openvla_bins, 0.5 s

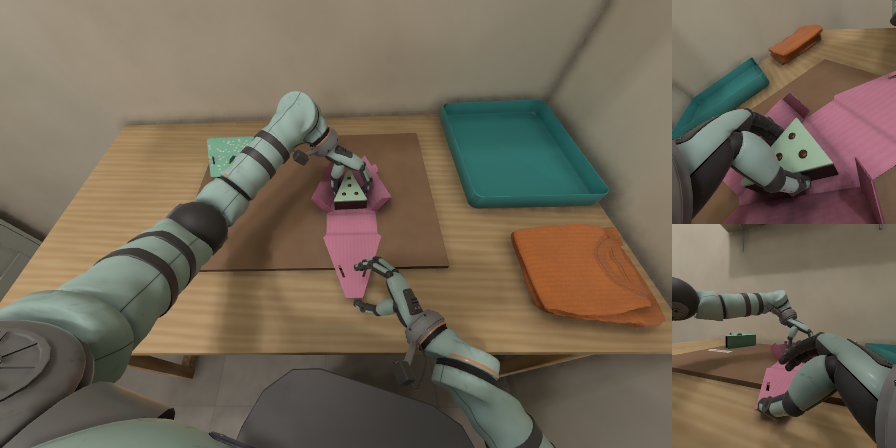R 43 110 497, -74 3 67, 7 -99 12, 50, tips 13 8 104, 18 70 105, 4 70 105. L 35 -75 644, 5 76 65, -100 4 2, 47, tips 13 -7 105, 17 -68 105, 3 -64 106. Camera 526, -5 -56 -82

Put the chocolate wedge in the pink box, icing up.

128 128 128 128 128 128 158 128 128 128 128 128 128 128 128 128 128 128 129 128 128 128 193 127 142 128 128 118 128 128 116 129
